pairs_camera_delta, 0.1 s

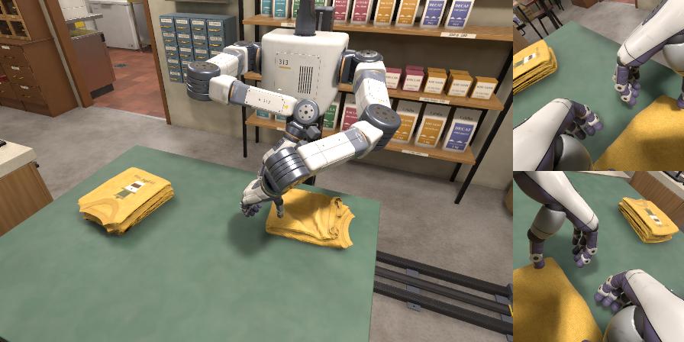R 72 42 858, 17 89 41, -97 22 -8, 55, tips 15 12 124, 21 82 125, 4 82 125, -13 82 121, -27 84 109. L 32 103 777, 24 72 65, 81 22 -54, 55, tips 15 -12 124, 21 -82 125, 4 -82 125, -12 -82 121, -28 -84 109. Base. Camera 592, 0 -82 -58

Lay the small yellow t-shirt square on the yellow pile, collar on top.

R: position x=-2 y=+8 z=+3 rotation rx=-0.5 ry=+1.5 rz=+0.5 grip=-1 thumb thumb_x=+0 thumb_y=+0 thumb_z=+0 index index_x=+0 index_y=+0 index_z=+0 middle middle_x=+0 middle_y=+0 middle_z=+0 ring ring_x=+0 ring_y=+0 ring_z=+0 little little_x=+0 little_y=+0 little_z=+0 | L: position x=-1 y=+4 z=+4 grip=+1 thumb thumb_x=+0 thumb_y=+0 thumb_z=+0 index index_x=+0 index_y=-1 index_z=+0 middle middle_x=+0 middle_y=+0 middle_z=+0 ring ring_x=+0 ring_y=+0 ring_z=+0 little little_x=+1 little_y=+0 little_z=+0
